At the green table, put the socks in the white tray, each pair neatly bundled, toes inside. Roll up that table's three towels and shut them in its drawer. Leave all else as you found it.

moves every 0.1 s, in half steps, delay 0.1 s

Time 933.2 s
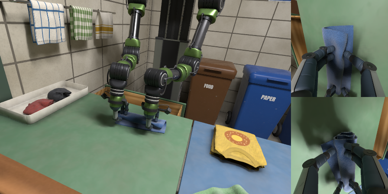C525 R478610424513593533534464587024t500481646i512521647m488521647e483552508 L516610413513593533466536413024t500520645i512479646m488479647e566555480

R494482483461500516500i500500499m500500499 L494484483461500516500t500495499i500505500m500505499
R495472491468500512500i500498500m500498500 L497474490468500512500t500491497i500509499m500509498
R499464498477500507500t500501500i500497500m500497500 L500466500478500509500t500501500i500501500m500503500
R502462504485500506500i500496500m500496500 L500462504485500506500t500500501i500499500
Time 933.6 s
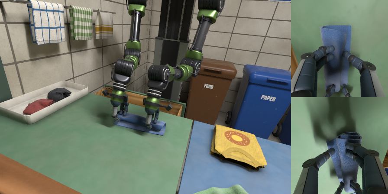C525 R477607421505599514536485592025t500480646i512522646m488522647e484556516 L515607409506599514464515408014t500514644i512482646m488483646e571558487

R505464509491500505500 L502464508488500504500t500497500i500501500m500501500
R505472513493500504500 L504470512490500503500t500493498i500505499m500504499
R506482515493500504500 L507480514493500504500t500495498i500504499m500503499
R506488521492500502500m500499500 L508488520493500504500t500507502i500499501m500498501
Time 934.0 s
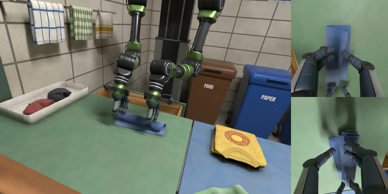C525 R477602422503600508537492593021t500481646i512519646m488519647e485557520 L515602410503600507463508407010t500511644i512483645m488484646e573559490

R509492527490500503500 L511492526493500504500t500508502i500498501m500497501
R511494535490500503500 L515494533490500503500t500507502
R513494538491500505500 L517496538490500503500
R516496544493500504500 L518496545490500503500
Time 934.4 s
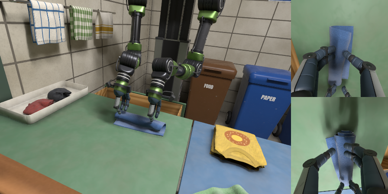C525 R479600426501600503537497593020t500481646i512519646m488518647e485559527 L517600414501600503463503407019t500518645i512483646m488482646e577561496

R517498545493500504500 L518498545493500504500
R516498539493500504500 L517498538495500503500
R511498530 L513498529496500502500
hold
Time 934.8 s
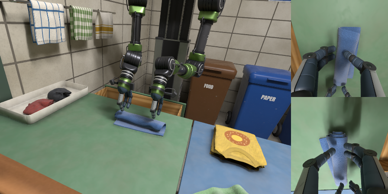C525 R481600432499600498537502593020t500481646i512519646m488518647e486561535 L519600421500600499463499407019t500519646i512482646m488482646e582562502

R503500510 L503500510498500501500
L502500504
hold
hold
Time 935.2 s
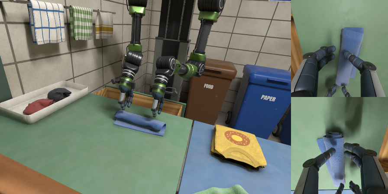C525 R481600434499600498537502593020t500481646i512519646m488518647e486561536 L520600422499600498463498407019t500519646i512482646m488482646e583562504

R506500504494500501500t500495500i500504501m500504500 L503500496495500503500t500505500i500495500m500496500
R513504503488500504500t500491500i500508501m500509500 L504504491488500504500t500509500i500491500m500491500
R518512504483500506500 L507510483483500506500
R521518505481500507500i500505500 L509518482481500507500
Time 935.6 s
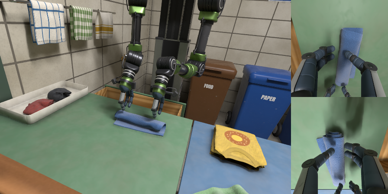C525 R482600434498600494537506593031t500476646i512523647m488523647e486562539 L520601421498600494463494407030t500524646i512477646m488477646e584562505

R516526505485500506500 L508526485485500506500
R511530503 L504532491t500501500
R503538501 L501538497
R500540500 L500542500
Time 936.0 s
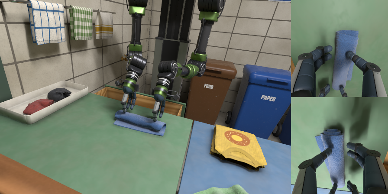C525 R485605434495599487537514592037t500472646i512527647m488527647e486562543 L521605418495599487463486408037t500528646i512474646m488473646e586562507

R500538500 L500536500
R501530502 L501530502
R501518502 L501518502
hold
